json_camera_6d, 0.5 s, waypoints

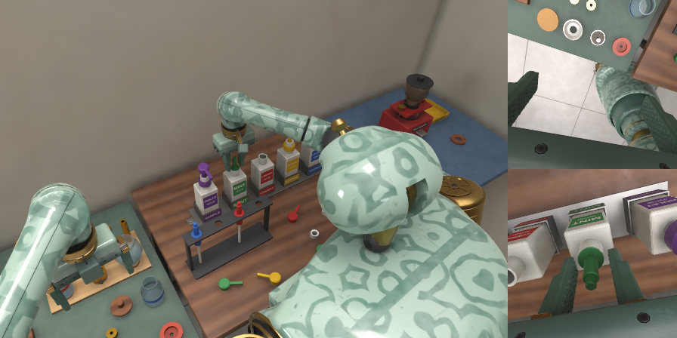R -58 -15 1174, -3 71 70, -85 35 -39, 34. L -285 210 722, -1 71 71, 79 -42 44, 110. Base. Camera 993, 2 -71 -71
{"right": {"position": [-0.058, -0.015, 1.174], "rotation": [0.525, 0.610, -0.593, -0.851, 0.353, -0.389], "gripper": 0.034}, "left": {"position": [-0.285, 0.210, 0.722], "rotation": [-0.608, -0.566, 0.556, 0.794, -0.423, 0.437], "gripper": 0.110}, "base": [0.000, 0.000, 0.000]}

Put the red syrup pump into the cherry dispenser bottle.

{"right": {"position": [-0.056, -0.040, 1.114], "rotation": [0.525, 0.610, -0.593, -0.851, 0.353, -0.389], "gripper": 0.034}, "left": {"position": [-0.285, 0.210, 0.722], "rotation": [-0.608, -0.566, 0.556, 0.793, -0.423, 0.438], "gripper": 0.110}, "base": [0.000, 0.000, 0.000]}
